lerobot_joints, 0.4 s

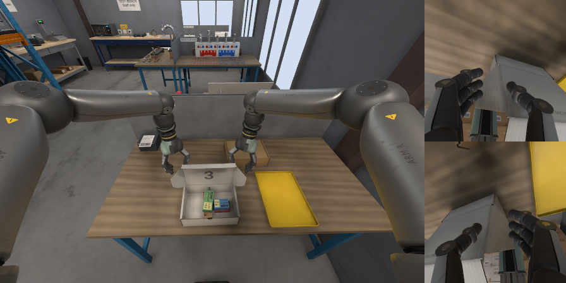R joints 105 19 -124 72 -67 39 -108, 580 -142 204, -24 16 -96, -32 -94 -7, 49, tips 0 -34 145, 23 33 147, 0 32 147, -23 33 147. L joints 106 19 -124 75 -68 35 -110, 579 142 205, -21 -11 -97, 26 -96 6, 43, tips 0 30 145, 23 -30 146, 0 -30 146, -23 -30 147. Torso joints 809. Base. Camera 139 -3 743, 75 -2 -67, -3 -100 0
{"right_j1.pos": 105.0, "right_j2.pos": 19.0, "right_j3.pos": -124.0, "right_j4.pos": 72.3, "right_j5.pos": -67.4, "right_j6.pos": 38.6, "right_j7.pos": -108.4, "right_grip.pos": 39, "right_thumb_x.pos": 0.0, "right_thumb_y.pos": -33.8, "right_thumb_z.pos": 145.0, "right_index_x.pos": 23.0, "right_index_y.pos": 32.5, "right_index_z.pos": 146.7, "right_middle_x.pos": 0.0, "right_middle_y.pos": 32.4, "right_middle_z.pos": 146.9, "right_ring_x.pos": -23.0, "right_ring_y.pos": 32.6, "right_ring_z.pos": 147.1, "left_j1.pos": 105.8, "left_j2.pos": 19.0, "left_j3.pos": -123.6, "left_j4.pos": 74.9, "left_j5.pos": -67.8, "left_j6.pos": 35.1, "left_j7.pos": -110.2, "left_grip.pos": 34, "left_thumb_x.pos": 0.0, "left_thumb_y.pos": 30.1, "left_thumb_z.pos": 144.7, "left_index_x.pos": 23.0, "left_index_y.pos": -30.4, "left_index_z.pos": 146.5, "left_middle_x.pos": 0.0, "left_middle_y.pos": -30.3, "left_middle_z.pos": 146.5, "left_ring_x.pos": -23.0, "left_ring_y.pos": -30.0, "left_ring_z.pos": 146.6, "t1.pos": 809.0, "forward.pos": 0.0, "left.pos": 0.0, "turn_left.pos": 0.0}

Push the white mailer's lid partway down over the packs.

{"right_j1.pos": 100.1, "right_j2.pos": 24.2, "right_j3.pos": -117.3, "right_j4.pos": 73.6, "right_j5.pos": -67.5, "right_j6.pos": 40.0, "right_j7.pos": -95.1, "right_grip.pos": 39, "right_thumb_x.pos": 0.0, "right_thumb_y.pos": -34.3, "right_thumb_z.pos": 145.1, "right_index_x.pos": 23.0, "right_index_y.pos": 31.6, "right_index_z.pos": 146.7, "right_middle_x.pos": 0.0, "right_middle_y.pos": 31.8, "right_middle_z.pos": 146.8, "right_ring_x.pos": -23.0, "right_ring_y.pos": 32.9, "right_ring_z.pos": 147.1, "left_j1.pos": 101.1, "left_j2.pos": 23.7, "left_j3.pos": -117.7, "left_j4.pos": 75.2, "left_j5.pos": -68.6, "left_j6.pos": 37.6, "left_j7.pos": -96.9, "left_grip.pos": 39, "left_thumb_x.pos": 0.0, "left_thumb_y.pos": 34.1, "left_thumb_z.pos": 144.7, "left_index_x.pos": 23.0, "left_index_y.pos": -33.1, "left_index_z.pos": 146.5, "left_middle_x.pos": 0.0, "left_middle_y.pos": -33.3, "left_middle_z.pos": 146.5, "left_ring_x.pos": -23.0, "left_ring_y.pos": -33.0, "left_ring_z.pos": 146.6, "t1.pos": 809.0, "forward.pos": -0.1, "left.pos": 0.1, "turn_left.pos": 0.0}
